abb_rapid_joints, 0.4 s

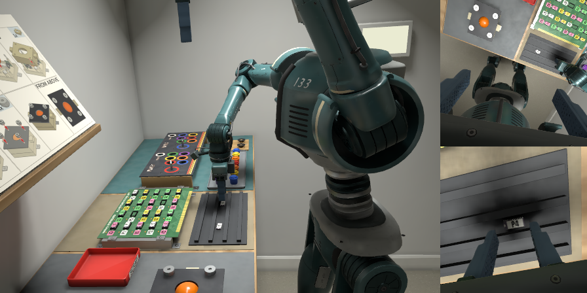R joints 83 74 -120 130 -117 64 -109, 288 -295 910, 1 0 -100, -14 -99 0, 43. L joints 157 4 -117 68 -23 103 -125, 353 0 1438, 0 0 -100, 0 -100 0, 110. Torso joints 505. Base. Camera 339 830 1482, -5 -94 -34, -100 7 -7
T_ROB_R: MoveAbsJ [83.1,74.4,-120.2,130.1,-117.5,63.8,-109.1], vmax, fine, tool0;
T_ROB_R: g_MoveTo 42.5;
T_ROB_L: MoveAbsJ [156.5,4.0,-116.9,68.3,-23.2,102.8,-124.7], vmax, fine, tool0;
T_ROB_L: g_MoveTo 110.0;
Set_torso [505.0];
Set_base [0.0,0.0,0.0];

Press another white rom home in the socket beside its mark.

T_ROB_R: MoveAbsJ [79.7,72.5,-121.0,126.9,-120.0,60.0,-107.0], vmax, fine, tool0;
T_ROB_L: MoveAbsJ [156.6,4.0,-116.9,68.4,-23.2,102.8,-124.7], vmax, fine, tool0;
